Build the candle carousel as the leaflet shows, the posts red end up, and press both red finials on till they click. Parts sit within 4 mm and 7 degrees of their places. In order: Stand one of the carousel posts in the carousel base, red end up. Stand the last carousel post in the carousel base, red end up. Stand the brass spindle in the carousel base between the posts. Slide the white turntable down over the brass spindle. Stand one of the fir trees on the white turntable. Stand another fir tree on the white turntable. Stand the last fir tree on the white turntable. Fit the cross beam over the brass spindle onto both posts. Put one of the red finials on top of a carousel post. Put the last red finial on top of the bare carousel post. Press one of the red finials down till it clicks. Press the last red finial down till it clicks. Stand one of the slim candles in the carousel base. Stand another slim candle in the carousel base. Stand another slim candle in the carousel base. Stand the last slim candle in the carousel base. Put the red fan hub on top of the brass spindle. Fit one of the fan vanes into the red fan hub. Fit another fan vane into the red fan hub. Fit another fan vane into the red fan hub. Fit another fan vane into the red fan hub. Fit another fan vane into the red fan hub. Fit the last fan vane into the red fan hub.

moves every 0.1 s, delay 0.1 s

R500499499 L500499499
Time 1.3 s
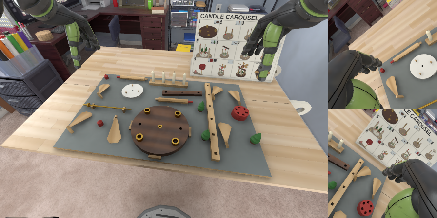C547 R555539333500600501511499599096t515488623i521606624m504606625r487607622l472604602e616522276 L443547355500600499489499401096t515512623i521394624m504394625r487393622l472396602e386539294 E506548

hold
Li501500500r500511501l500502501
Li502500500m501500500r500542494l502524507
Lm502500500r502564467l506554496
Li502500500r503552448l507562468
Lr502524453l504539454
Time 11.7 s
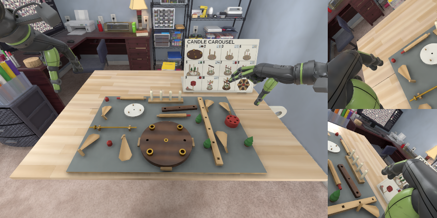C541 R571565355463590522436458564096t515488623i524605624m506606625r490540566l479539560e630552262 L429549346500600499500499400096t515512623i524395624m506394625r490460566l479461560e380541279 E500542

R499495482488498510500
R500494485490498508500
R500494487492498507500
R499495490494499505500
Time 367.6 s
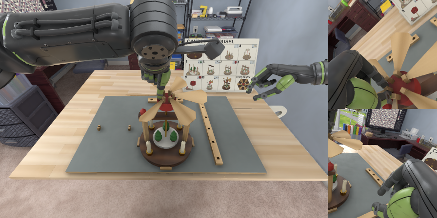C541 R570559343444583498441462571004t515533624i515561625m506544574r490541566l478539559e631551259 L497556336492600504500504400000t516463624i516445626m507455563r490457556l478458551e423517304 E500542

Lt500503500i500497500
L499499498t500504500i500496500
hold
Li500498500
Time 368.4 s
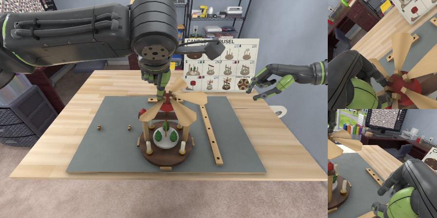C541 R570559343444583497440462571004t515533624i515561625m506544574r490541566l478539559e631551259 L497556336492600504500504400004t516467624i516440626m507455565r490458558l478459552e423517304 E500542

L486478500501504496500m499501504r500502504l500500503
L472484502502509493500m499501504l500500503e459507487
L460490503502513490500
L455494504502514489500m500500502r500500502
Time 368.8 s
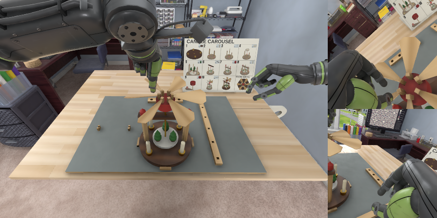C541 R570559343444583498441462571004t515533624i515561625m506544574r490541566l478539559e630551259 L491549337498600507493506400003t515467624i515439626m506458571r490461563l478460558e413517301 E500542

L455497504503514489500m500499502l501500501
L458501504503514489500r500499501
L459504504502514489500r500499501
L458506504502514489500
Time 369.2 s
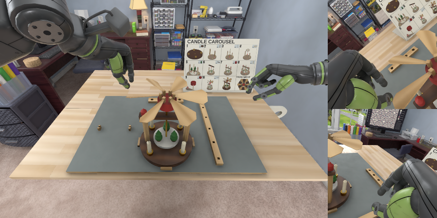C541 R570559343444583498440462571004t515533624i515561625m506544574r490541566l478539559e631551259 L473548339516598509473513404004t515467624i515439626m506457574r490461565l479460559e390531288 E500542

L456508504502514489500l500501500
L456510504502514489500
L458512504502514489500e479519463
L460515504502514489500
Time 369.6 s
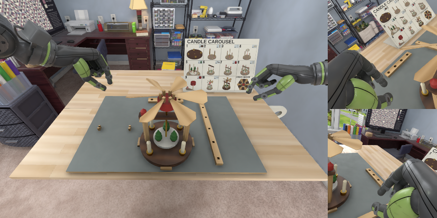C541 R571559343444583498441462571004t515533624i515561625m506544574r490541566l478539559e631551260 L456552341535594506457522413004t515467624i515439626m506457574r490460566l479461559e375544272 E500542

L462516504503514490500
L466516504503513490500
L471514503502510492500
L479510501501508494500
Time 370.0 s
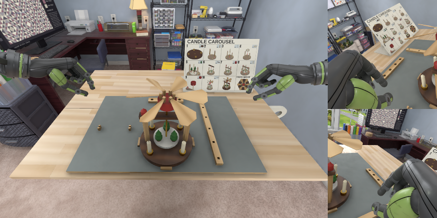C541 R571559344444583498440462571004t515533624i515561625m506544574r490541566l478539559e631551260 L440558343551586501445533424004t515467624i515439626m506457574r490460566l479461559e371550261 E500542

L488505500501505496500
L495502499
L499500499500501500500
hold
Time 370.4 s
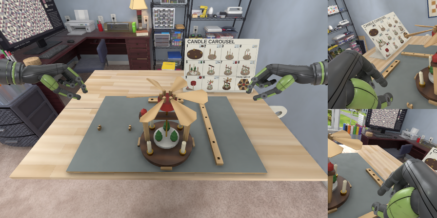C541 R571559344444583497440462571004t515533624i515561625m506544574r490541566l478539559e631551260 L434561344556583498441538428004t515467624i515439626m506457574r490460566l479461559e370553260 E500542

L501499499
hold
hold
L501499499
L502499499
